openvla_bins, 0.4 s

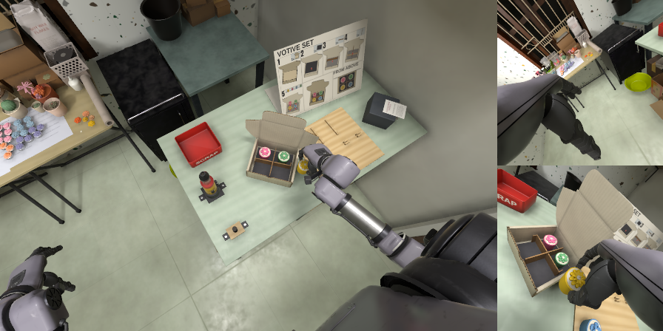R 206 -3 852, -1 37 93, -25 -90 36, 26, tips 15 19 124, 23 74 126, 5 45 63, -12 43 55, -28 40 51. L -505 280 643, 0 36 93, 60 74 -29, 96, tips 15 12 123, 26 -105 124, 5 -106 125, -16 -106 122, -40 -102 103. Base. Camera 930, 0 -36 -93

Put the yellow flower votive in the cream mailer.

49 116 137 131 118 103 27 128 128 128 128 128 128 128 128 128 128 128 128 128 128 128 128 128 128 128 128 128 255 128 128 128 128 128 128 128 128 128 128 128 128 128 128 128 128 128 128
